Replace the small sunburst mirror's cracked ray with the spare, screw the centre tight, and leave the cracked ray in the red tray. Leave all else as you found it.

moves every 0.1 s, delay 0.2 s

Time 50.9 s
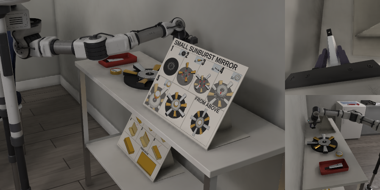C524 R561658660541585466431504428032e457620640

R465491532503480501500
R459491526501480502500
R453491520499481502500e478496473
R448493514497481503500
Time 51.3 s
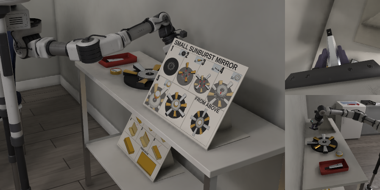C524 R549654675547587482453508412032e451621630

R444495509495482503500
R443498506494482504500
R442500505493483505500
R443502505494483506500e477497481
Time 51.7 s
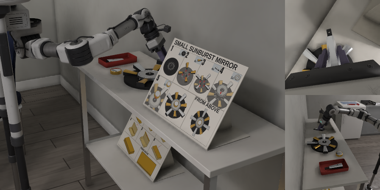C524 R528651681548587492477503403032e442619619

R444503506496482507500e476498481
R446505505498481506500
R448506504499481505500
R452507504501481504500
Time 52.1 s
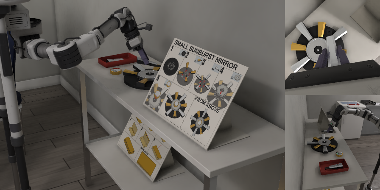C524 R506651682544590496502494400032e432619611

R456507504503481504500
R464513504504483503500e474524484
R474519504505486502500e477525488
R489524505503491501500
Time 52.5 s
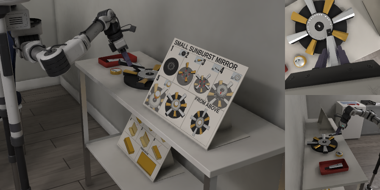C524 R486653684539592507528496404032e422625603

R500523504
R504515503500499500500
hold
hold
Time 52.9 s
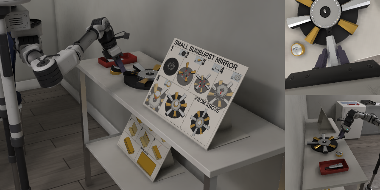C524 R480662686536592516541500409032e416633600

hold
hold
R501505499
R502510499501500499500
R503511500
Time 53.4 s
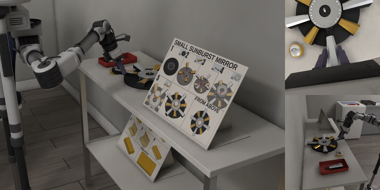C524 R480663686536592516541500409032e416634601

R503509501
R502506501
hold
hold
